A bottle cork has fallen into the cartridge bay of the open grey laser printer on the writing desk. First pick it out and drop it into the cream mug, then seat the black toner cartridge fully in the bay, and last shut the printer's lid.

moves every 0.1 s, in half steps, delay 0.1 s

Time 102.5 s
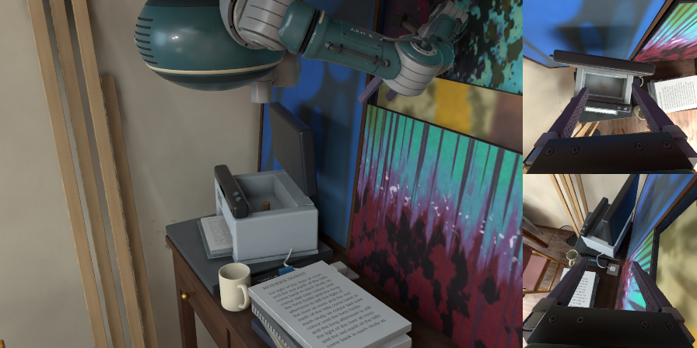C522 R564572536456575549581510558080e562540461 L502570600538592510544492410080e431544595

hold
L502500499
L507502492497504499500
L516508478494512497500
L525512462490520494500
L533516446485526492500e503494505
L539518429479532491500e505490509
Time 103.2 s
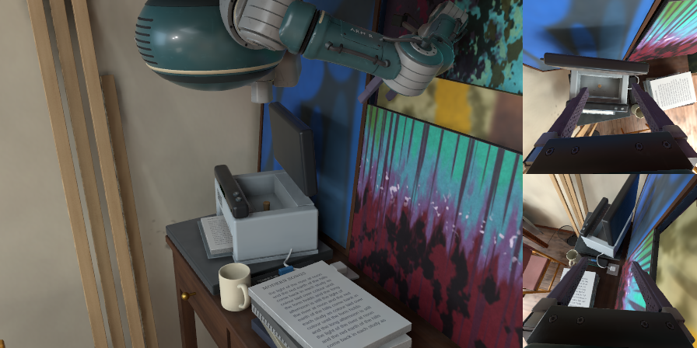C522 R564572536456575549581510558080e562540461 L507573593542591500532485407080e432543596

L541520412473536487500e506490508
L541518399469536485500e506492508
L537514392464536483500e506492508
L534510385457532480500e508490507
L529506385453526480500e506490508
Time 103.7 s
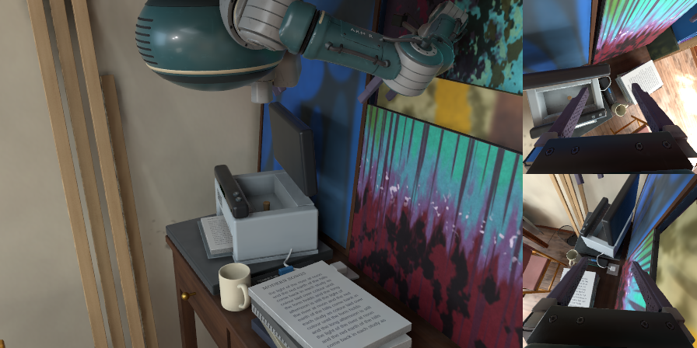C522 R564572536456575549581510558080e562540461 L516577568546580462501457410080e434540598

L523502390451518481500e504490507
L522498405451508481500e504488507
L519500422453496484500e504486507
L518508445458484489500e502484508
L515518469465474494500e502480508
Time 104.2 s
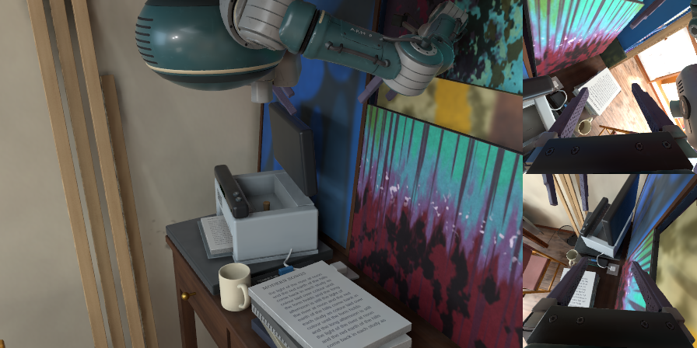C522 R564572536456575549581510558080e562540461 L520578547552555435489428431080e436537601

L512534496474466498500e501482506
L505550518484460504500e501480506
L494566535492456511500e500480504
L480576552502454517500e501476506
L464582560510456519500
